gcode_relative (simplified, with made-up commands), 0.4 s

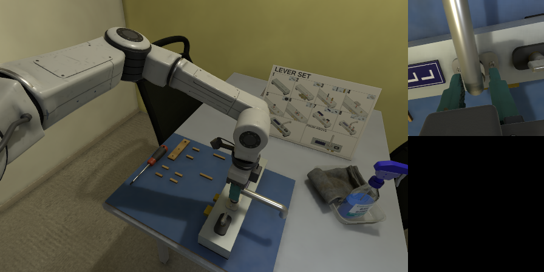R 547 -413 882, 0 0 -100, -86 51 0, 33. Base. Camera 165 -265 1415, 76 -8 -65, -5 -100 6

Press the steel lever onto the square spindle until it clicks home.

G91 G1 X0.3 Y0.1 Z-1.7 A0.0 B0.0 C0.0 S0.0
